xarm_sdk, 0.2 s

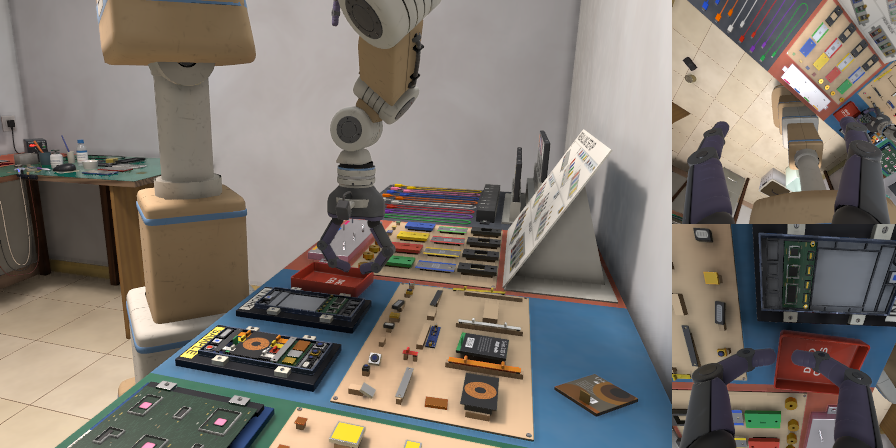R 208 -309 842, 0 0 -100, -73 69 0, 15, tips 0 -16 130, 0 15 130. L 397 99 1287, 0 0 -100, 0 -100 0, 126, tips 0 75 146, 0 -74 147. Base. Camera -168 -1044 1145, 41 88 -26, 91 -42 0
right.set_servo_cartesian([208.2, -309.1, 842.3, 179.7, -0.1, -133.5])
right.set_gripper_position(104)
right.move_thumb(0.0, -16.5, 130.0)
right.move_index(0.0, 15.5, 130.5)
left.set_servo_cartesian([396.9, 99.3, 1286.9, -179.9, 0.1, 0.0])
left.set_gripper_position(850)
left.move_thumb(0.0, 74.6, 146.0)
left.move_index(0.0, -74.0, 146.6)
base.move(0.0, 0.0, 0.0)

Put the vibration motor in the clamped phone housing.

right.set_servo_cartesian([258.3, -316.3, 842.7, 179.9, -0.1, -133.4])
right.set_gripper_position(101)
right.move_index(0.0, 15.2, 130.0)
left.set_servo_cartesian([396.8, 99.4, 1286.7, -180.0, 0.1, 0.0])
base.move(0.1, 0.0, 0.0)
